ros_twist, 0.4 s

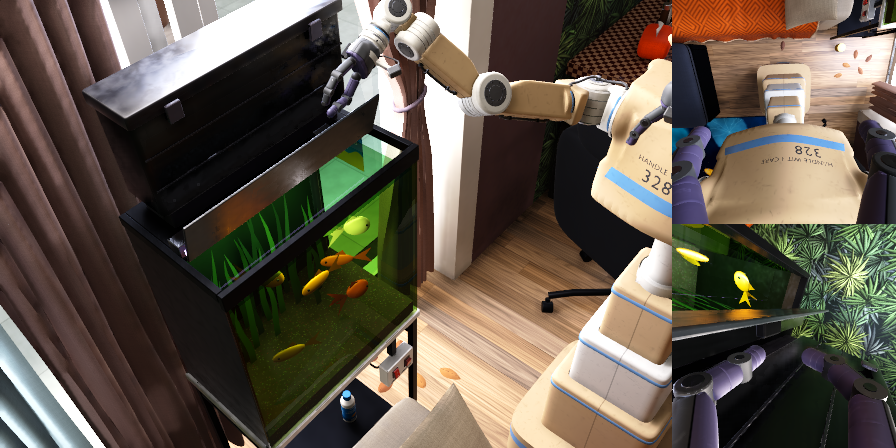R 577 -575 1539, 90 6 -44, 42 23 88, 31, tips 0 -25 146, 0 23 147. L 285 -10 1504, 0 0 -100, 0 -100 0, 126, tips 0 75 146, 0 -74 147. Camera 1317 239 2279, -47 -54 -70, -69 72 -9

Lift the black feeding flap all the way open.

right_twist: {linear: {x: -0.019, y: 0.071, z: 0.172}, angular: {x: -0.31, y: -0.31, z: 0.01}}
right_gripper: {position: 0.032}
right_thumb: {thumb_x: 0.000, thumb_y: 0.000, thumb_z: 0.000}
right_index: {index_x: 0.000, index_y: 0.000, index_z: 0.000}
left_twist: {linear: {x: -0.001, y: -0.002, z: 0.000}, angular: {x: 0.00, y: 0.00, z: 0.00}}
left_gripper: {position: 0.126}
left_thumb: {thumb_x: 0.000, thumb_y: 0.000, thumb_z: 0.000}
left_index: {index_x: 0.000, index_y: 0.000, index_z: 0.000}
